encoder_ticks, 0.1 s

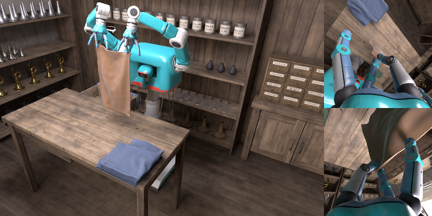R joints 126 46 -68 74 107 -109 61, 456 -122 1356, 31 -1 -95, 95 -1 31, 0, tips 0 -8 126, 76 0 122, 0 5 127, -75 0 122. L joints 132 45 -78 71 -67 104 58, 458 110 1360, 31 0 -95, 95 -1 31, 0, tips 0 5 125, 75 0 122, 0 -3 127, -75 0 122. Torso joints 463. Base. Camera 1531 940 1774, -76 -42 -50, -50 87 3
3484,2570,1271,2888,3270,803,2744,0,0,-8,126,76,0,122,0,5,127,-75,0,122,3547,2562,1164,2860,1290,3236,2703,0,0,5,125,75,0,122,0,-3,127,-75,0,122,463,0,0,2048

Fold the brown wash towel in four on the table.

3484,2570,1271,2889,3271,803,2746,0,0,25,101,76,0,122,0,-40,88,-75,0,122,3548,2563,1165,2861,1290,3237,2703,0,0,-24,100,75,0,122,0,41,88,-75,0,122,463,0,0,2047
